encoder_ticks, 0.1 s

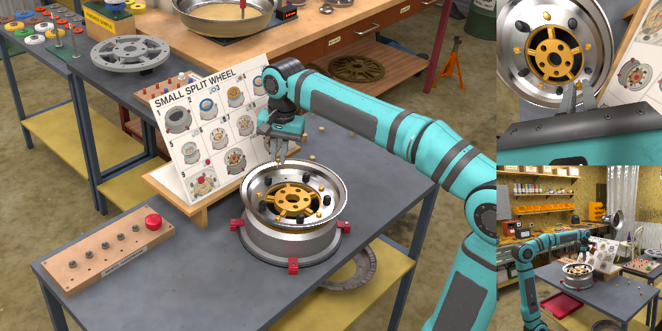R joints -15 -7 99 1 88 60, 563 140 175, 0 1 -100, 70 71 1, 13. Base. Camera -378 736 986, 70 -38 -60, -46 -89 2
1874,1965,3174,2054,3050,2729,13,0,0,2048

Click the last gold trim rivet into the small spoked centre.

1919,1970,3216,2048,3001,2683,9,0,0,2048
